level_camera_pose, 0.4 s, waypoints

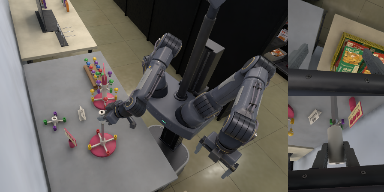R -93 798 608, -65 71 28, -39 0 -92, 29. L 334 675 342, 0 100 0, 68 0 -73, 110. Base. Camera 1068, 10 72 69, 99 -13 0
R477700402435571528461500408029 L583669336500600500568500427110 B500500500

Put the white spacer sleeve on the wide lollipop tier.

R477729401435571528461500408023
